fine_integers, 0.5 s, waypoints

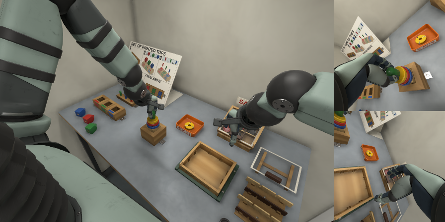R 484 -94 198, -1 0 -100, 92 39 -1, 64, tips 13 1 105, 20 77 105, 5 77 105, -8 34 55. L 479 215 141, -1 0 -100, -96 -29 1, 18, tips 13 -24 104, 17 -56 106, 3 -54 105, -10 -50 102. Base. Camera 81 -111 577, 65 42 -63, 54 -84 0
48450,-9365,19822,-17337,-26135,75,6415,1279,60,10461,2021,7742,10536,489,7727,10537,-811,3410,5505,47946,21530,14060,25248,-18650,-146,1821,1343,-2402,10404,1735,-5553,10568,276,-5413,10497,-1033,-4982,10236,0,0,0

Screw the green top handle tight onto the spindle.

48437,-9279,19845,-17343,-26134,73,6430,1299,60,10460,2017,7704,10531,485,7746,10538,-809,3401,5451,48113,21724,14107,13623,-28241,7,370,1438,-4304,9783,1674,-4168,10150,329,-4835,10293,-1034,-4976,10238,-15,15,2
